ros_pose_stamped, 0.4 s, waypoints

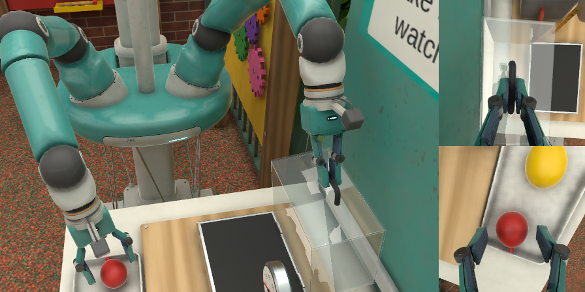R 649 -115 38, 16 18 -97, 35 -93 -12, 70. L 678 286 223, 40 6 -91, 0 -100 -6, 9. Camera 1172 -18 719, -77 17 -62, 20 98 1
right_pose: {position: {x: 0.6492, y: -0.1154, z: 0.0376}, orientation: {x: -0.978, y: -0.172, z: -0.095, w: 0.076}}
right_gripper: {position: 0.0704}
left_pose: {position: {x: 0.6775, y: 0.2857, z: 0.2229}, orientation: {x: -0.978, y: 0.006, z: -0.205, w: 0.030}}
left_gripper: {position: 0.0088}

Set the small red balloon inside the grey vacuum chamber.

right_pose: {position: {x: 0.6501, y: -0.1135, z: 0.0183}, orientation: {x: -0.977, y: -0.173, z: -0.098, w: 0.074}}
right_gripper: {position: 0.0484}
left_pose: {position: {x: 0.6781, y: 0.2855, z: 0.2252}, orientation: {x: -0.977, y: 0.007, z: -0.209, w: 0.034}}
left_gripper: {position: 0.0003}
